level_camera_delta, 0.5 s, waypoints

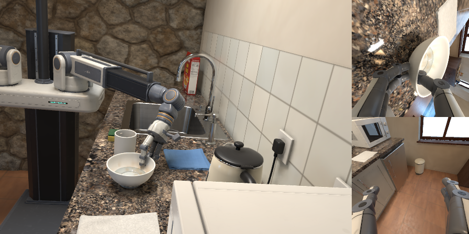R -761 335 785, 43 50 -75, -87 3 -48, 126, tips 0 -75 146, 12 74 147, -12 74 147. L -55 459 869, -33 76 -56, -40 -65 -65, 0, tips 0 8 145, 12 -7 146, -12 -7 146. Camera 511, 4 32 95, 99 -11 0

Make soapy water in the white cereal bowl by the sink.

R499500500500500500500 L520478541493482504501t500469478i500525486m500526485
